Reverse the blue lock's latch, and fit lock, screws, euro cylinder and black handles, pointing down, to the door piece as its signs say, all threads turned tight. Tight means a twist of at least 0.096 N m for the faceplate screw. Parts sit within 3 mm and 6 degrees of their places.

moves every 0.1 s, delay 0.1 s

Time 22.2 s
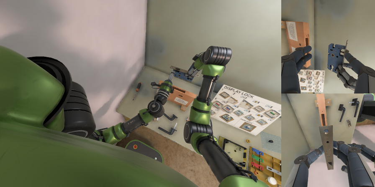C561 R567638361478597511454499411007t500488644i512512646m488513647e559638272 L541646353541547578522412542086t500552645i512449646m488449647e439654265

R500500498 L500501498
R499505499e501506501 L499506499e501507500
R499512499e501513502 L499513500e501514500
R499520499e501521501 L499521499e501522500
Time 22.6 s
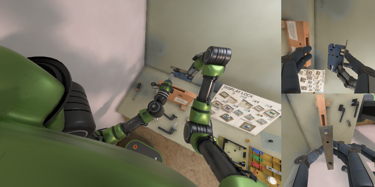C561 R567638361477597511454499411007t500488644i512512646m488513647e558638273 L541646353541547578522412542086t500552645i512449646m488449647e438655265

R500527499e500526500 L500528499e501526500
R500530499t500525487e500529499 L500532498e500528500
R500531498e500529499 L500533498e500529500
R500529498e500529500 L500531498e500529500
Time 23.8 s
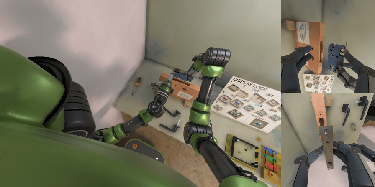C561 R567640361477597511454499411007t500488644i512512646m488512646e558639272 L541647353541547578522412542086t500552645i512449646m488449647e438655265

R500525499e501527502 L500526498e501528500
R500521499e501526504 L499523499e502529501
R500515499e501520505 L499516499e502524501
hold
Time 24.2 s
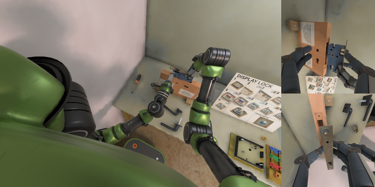C561 R567639361477597511454499411007t500488644i512512646m488512646e558639272 L541647353541547578522412542086t500552645i512449646m488449647e438655265

hold
L500501499
hold
hold
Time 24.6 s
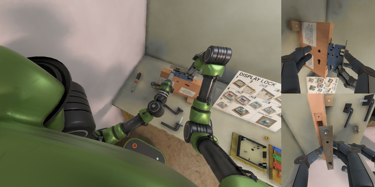C561 R567638361477597511454499411007t500488644i512512646m488512646e558637273 L541645353541547578522412542086t500552645i512449647m488449647e438654265

hold
R506501503500500502500 Lt500498500i500502500m500502500
R511502506500500504500m500473484 Lt500489500i500510500m500510500
R515504509500500506500 Lt500487500i500512500m500512500
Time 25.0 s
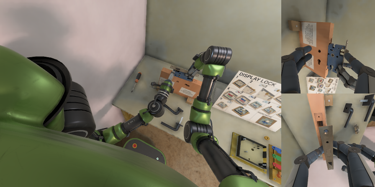C561 R569638362476596511454498411007t500488644i512512646m488512646e559637273 L541645354541547578522412542080t500549645i512452647m488452647e438654265

R514506508500500506500 Lt500488500i500512500m500512500
R511509506 Lt500488500i500512500m500512500
R505509503 Lt500488500i500512500m500512500
R502507500 Lt500499500i500501500m500501500
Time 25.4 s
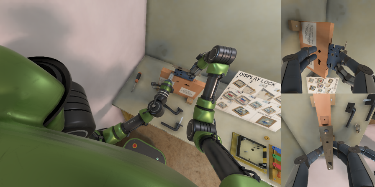C561 R572641364471595510454496411007t500488644i512512646m488512646e562636274 L541646353541547578522412542050t500533645i512467647m488467647e438654265

L499499498t500491498i500507499m500507499
Lt500496500i500503500m500503500
Li500505500m500505500
Lt500497500i500503500m500503500
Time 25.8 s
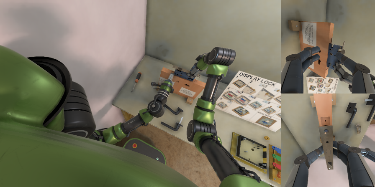C561 R573643364471595511454496411007t500488644i512512646m488512646e562637273 L541645353541547578522412542039t500528645i512471646m488472646e438654265

Lt500485495i500512497m500512497
Lt500497500i500502500m500502500
Lt500503502i500499501m500499501
Lt500508503
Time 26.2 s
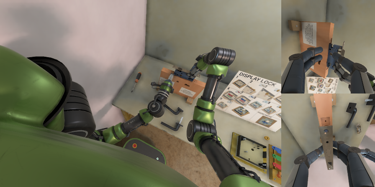C561 R573643364471595511454496411007t500488644i512512646m488512646e562637273 L541645353541547578522412542029t500522644i512476646m488476646e438654265

hold
Lt500502500
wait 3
R499498499
hold
hold
R499504499
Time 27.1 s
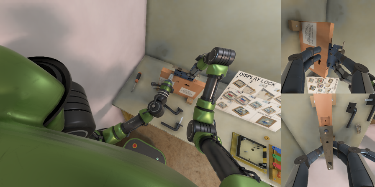C561 R572643364471595511454496411007t500488644i512512646m488512646e562637273 L541645353541547578522412542036t500527646i512474647m488474647e438654265

R499509499 L500499500
R499514499501500500500 L504499504
R499514499 L508499509
R500510499 L511499514
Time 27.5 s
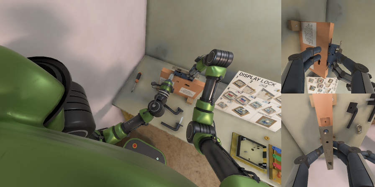C561 R572647364471595511454496411007t500488644i512512646m488512646e561638271 L542646355541547578522412542036t500527646i512474647m488474647e440654266

R500505499 L513498517
L513498518
L514498518
L513498516
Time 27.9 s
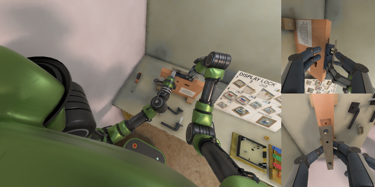C561 R572648364472595511454497411007t500488644i512512646m488512646e561639271 L546645360541547578522412542036t500527646i512474647m488474647e446655269

L511498515
L508498510
L504499505
hold
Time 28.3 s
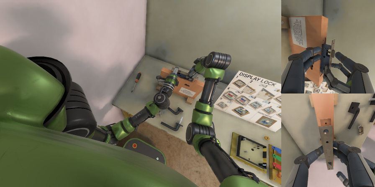C561 R572648364472595511454497411007t500488644i512512646m488512646e561639270 L549645364541547578522412542036t500527646i512474647m488474647e450655271

hold
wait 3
L503499510
L507499520
L510499523
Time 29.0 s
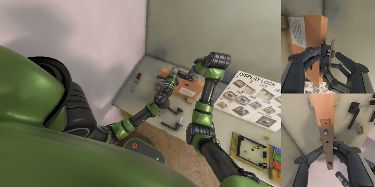C561 R572648364472595511454497411007t500488644i512512646m488512646e561639271 L550645366541547578522412542036t500527646i512474647m488474647e452655272

L510499520
L508499513500501500500
L504499508
L499499504
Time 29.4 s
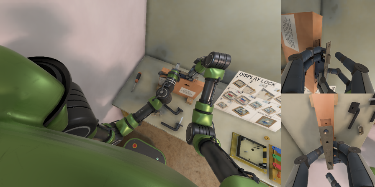C561 R572648364472595511454497411007t500487645i512512646m488512646e561639270 L553645372542547578522412542036t500527646i512474647m488474647e456655275

L496499504
L493500505
L492500506m500502500
L492500505501499500500
